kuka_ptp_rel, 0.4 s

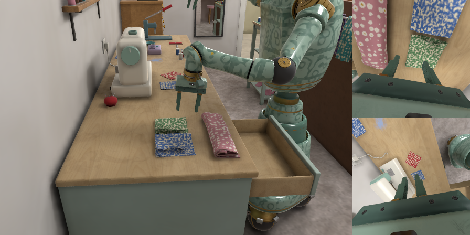R joints 117 65 -82 113 139 -125 17, 465 -320 512, 26 -2 -97, -94 24 -26, 20. L joints 51 42 -39 86 91 -113 -30, 550 331 217, 12 -3 -99, 99 -5 12, 60. Torso joints 305. Base. Camera 664 1324 686, -6 -89 -46, -100 7 0

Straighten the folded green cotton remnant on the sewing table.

R: PTP_REL {A1 -0.08, A2 0.02, A3 0.03, A4 -0.08, A5 -0.06, A6 0.04, A7 -0.12}
L: PTP_REL {A1 -0.39, A2 -3.59, A3 -0.52, A4 -6.84, A5 -5.61, A6 5.55, A7 -5.75}
